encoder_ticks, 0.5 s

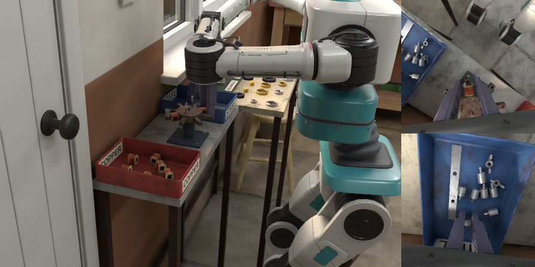R joints 103 44 -120 109 -99 64 -104, 479 -214 27, 20 -2 -98, 16 99 1, 14. L joints 85 8 -86 95 86 -94 125, 395 -32 85, 0 0 -100, -62 79 0, 32. Torso joints 326. Base. Camera 211 1196 619, 14 -88 -44, -98 -18 4
3220,2550,688,3289,917,2778,867,14,3018,2141,1069,3134,3022,980,3470,32,326,0,0,2048

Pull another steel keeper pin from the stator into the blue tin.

3219,2551,688,3289,917,2778,866,30,3018,2141,1069,3135,3021,981,3470,1,326,0,0,2048
